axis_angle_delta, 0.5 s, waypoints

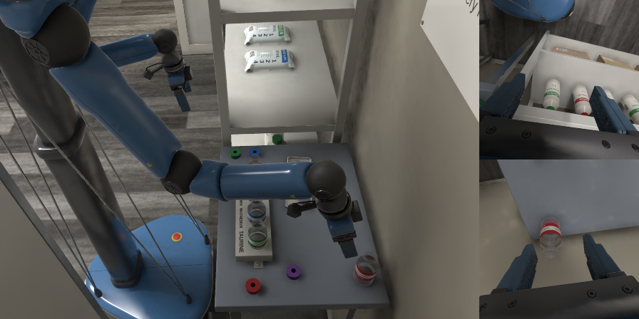R 621 -391 150, 31 0 -95, -1 100 0, 67. L 222 229 93, 15 0 -99, 0 100 0, 94. Base. Camera 390 -888 962, 0 68 -73, 100 -5 -4

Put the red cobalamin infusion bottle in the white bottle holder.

right position: 5.7 -2.4 -1.8; rotation: -0.07 -0.40 -0.91 1.6; gripper: 7.0
left position: 0.0 0.0 0.0
base: 0.0 0.0 0.0
